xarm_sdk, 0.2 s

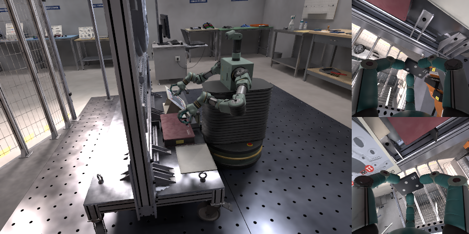R 522 -250 606, 76 0 -65, 55 52 65, 44, tips 0 -32 132, 26 14 132, -26 14 132. L 522 294 605, 77 0 -64, -53 56 -64, 31, tips 0 26 133, 18 -11 131, -21 -12 133. Base. Camera 676 1656 1306, -8 -89 -44, -99 11 -4
right.set_servo_cartesian([522.4, -249.5, 605.5, 134.7, 23.2, 111.5])
right.set_gripper_position(266)
right.move_thumb(0.0, -31.6, 132.4)
right.move_index(25.8, 14.4, 132.3)
right.move_middle(-25.9, 14.3, 132.5)
left.set_servo_cartesian([522.5, 294.1, 605.2, -135.2, 25.3, -113.2])
left.set_gripper_position(186)
left.move_thumb(0.0, 25.6, 132.5)
left.move_index(18.2, -10.7, 130.8)
left.move_middle(-20.6, -12.3, 132.6)
base.move(0.0, 0.0, 0.0)

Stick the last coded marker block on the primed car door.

right.set_servo_cartesian([549.3, -252.2, 641.0, 131.6, 25.2, 111.7])
right.set_gripper_position(176)
right.move_thumb(0.0, -28.0, 131.0)
right.move_index(24.8, 13.4, 132.3)
right.move_middle(-22.4, 10.1, 130.5)
left.set_servo_cartesian([560.3, 276.5, 640.6, -129.5, 25.2, -109.3])
left.set_gripper_position(162)
left.move_thumb(0.0, 23.2, 131.5)
left.move_index(18.3, -10.7, 130.7)
left.move_middle(-18.5, -9.2, 131.3)
base.move(0.0, -0.1, 0.0)
